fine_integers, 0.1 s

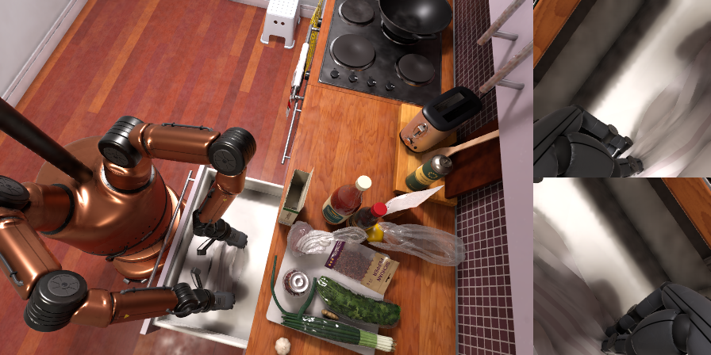R 515 194 743, 0 1 -100, 59 81 1, 0, tips 10 30 106, 15 42 105, 2 42 106, -11 39 102. L 381 314 741, 1 0 -100, -72 -69 -1, 0, tips 12 -32 105, 18 -43 106, 3 -41 106, -11 -38 102. Camera 549 261 1833, -29 24 -93, 52 85 6
51485,19394,74275,-9722,-29871,-194,0,1017,3048,10589,1453,4178,10510,223,4221,10635,-1081,3851,10175,38116,31383,74146,-28859,12308,-73,0,1235,-3152,10488,1786,-4330,10585,339,-4111,10591,-1064,-3824,10219

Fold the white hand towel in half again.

51609,19076,74271,-9738,-29874,-180,0,1465,5488,9675,1674,2941,10022,436,3480,10235,-1076,3922,10212,37827,31216,74111,-29185,11531,72,0,1447,-5282,9610,1604,-2793,9911,388,-3405,10231,-1064,-3817,10219
